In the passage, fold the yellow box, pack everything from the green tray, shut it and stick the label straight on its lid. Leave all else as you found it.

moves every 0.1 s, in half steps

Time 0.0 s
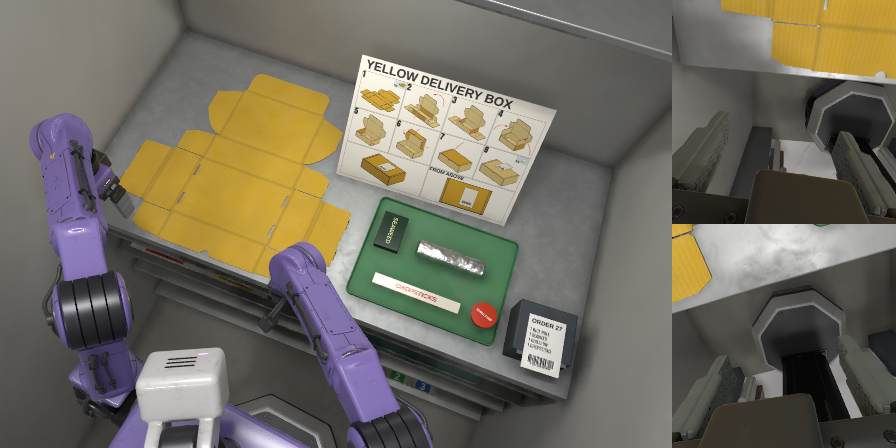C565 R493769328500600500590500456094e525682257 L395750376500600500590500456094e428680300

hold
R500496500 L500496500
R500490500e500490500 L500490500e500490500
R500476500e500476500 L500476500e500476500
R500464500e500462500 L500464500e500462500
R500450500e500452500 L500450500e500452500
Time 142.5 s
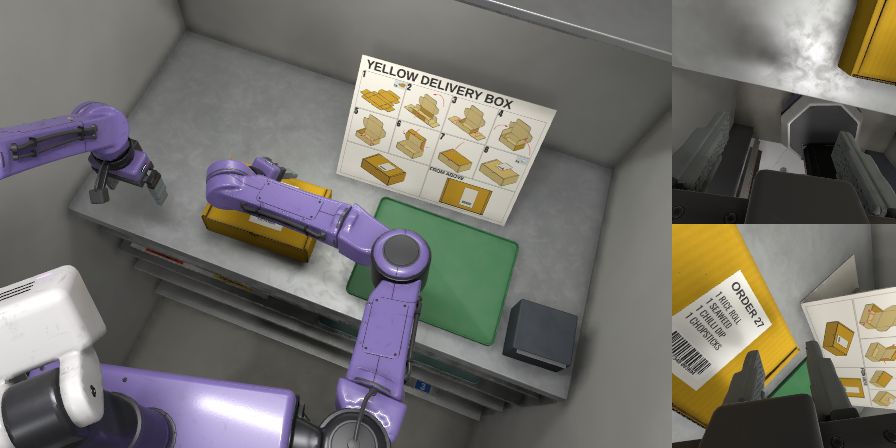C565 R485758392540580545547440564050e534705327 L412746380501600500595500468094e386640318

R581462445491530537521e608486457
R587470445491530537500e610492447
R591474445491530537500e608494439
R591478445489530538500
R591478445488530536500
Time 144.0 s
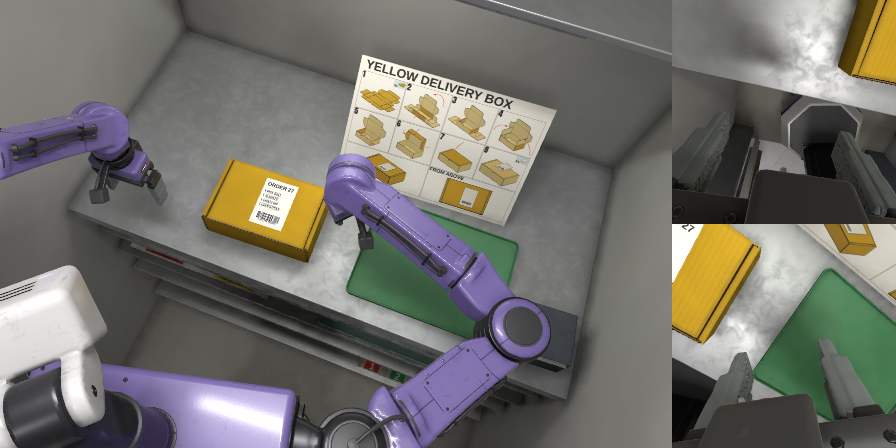C565 R519748372509596525589481542061e573701299 L412746380500600500595500468094e386640318

hold
hold
hold
hold
hold
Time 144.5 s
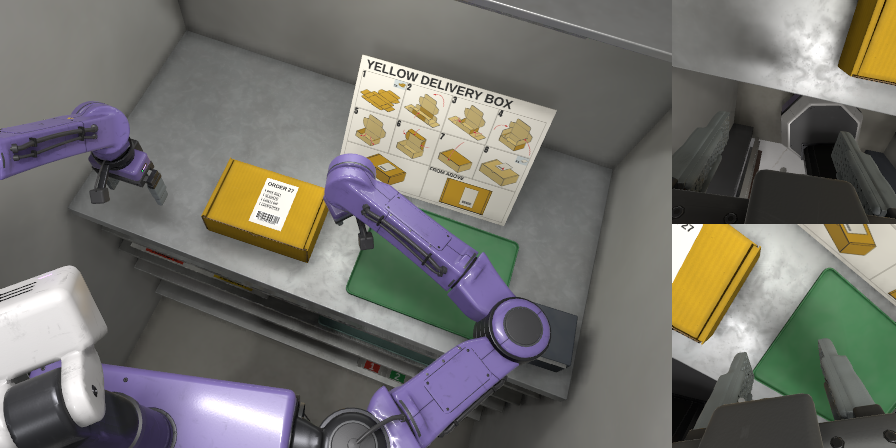C565 R519748372509596525589481542061e573701299 L412746380500600500595500468094e386640318

hold
hold
hold
hold
hold
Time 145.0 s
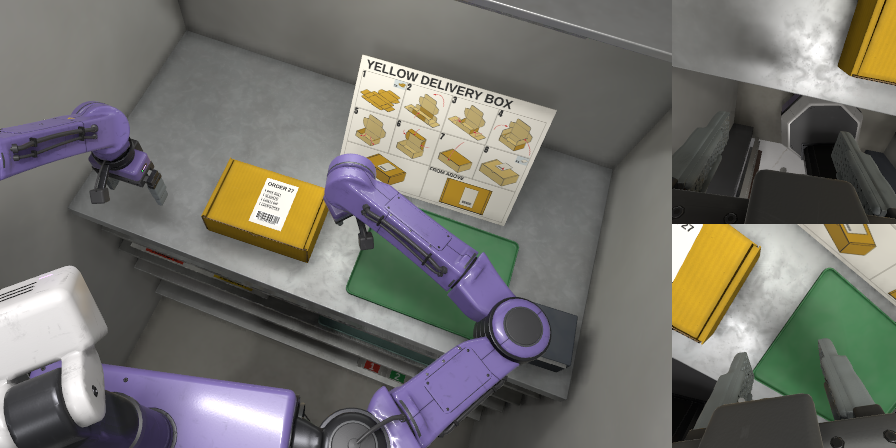C565 R519748372509596525589481542061e573701299 L412746380500600500595500468094e386640318

done
